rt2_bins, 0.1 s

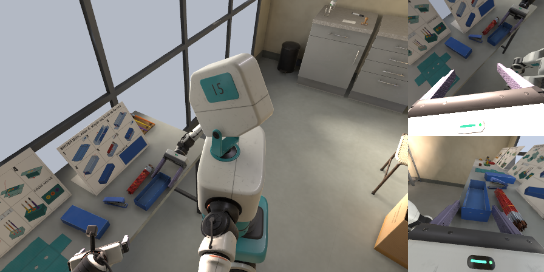R 392 -154 822, 34 88 -32, 93 -36 0, 98. L 418 300 1056, 31 -54 -78, -86 -50 0, 128. Base. Camera 30 614 1919, 13 -71 -69, -98 -18 0

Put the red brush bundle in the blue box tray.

0 127 122 142 126 129 128 104 128 128 128 128 128 128 1 128 128 128
